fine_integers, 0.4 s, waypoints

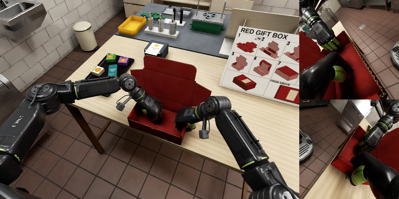R 533 -104 882, 6 -8 -99, -2 100 -8, 4, tips 15 37 122, 21 56 124, 4 57 123, -12 60 120, -28 60 109. L 532 49 866, 1 0 -100, -2 100 0, 0, tips 12 -45 123, 20 -47 124, 4 -48 124, -13 -51 122, -27 -53 109. Base. Camera 143 -159 1549, 56 31 -77, 42 -91 -5
53252,-10366,88156,-373,30817,-1294,439,1453,3691,12195,2072,5595,12361,383,5665,12281,-1173,5975,12002,-2760,5955,10913,53237,4902,86634,-272,31273,69,0,1219,-4469,12263,2015,-4715,12443,354,-4790,12396,-1270,-5084,12173,-2703,-5293,10901,0,0,0

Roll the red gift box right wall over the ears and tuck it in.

53225,-10249,88202,-405,30852,-1258,51,1426,3731,12246,1980,5412,12426,350,5573,12326,-1169,5956,11995,-2769,5653,10912,53020,5162,85552,-225,31292,208,0,1869,-7172,10820,1899,-3271,11753,449,-4229,12098,-1270,-5103,12173,-2709,-5347,10901,1,-6,-1
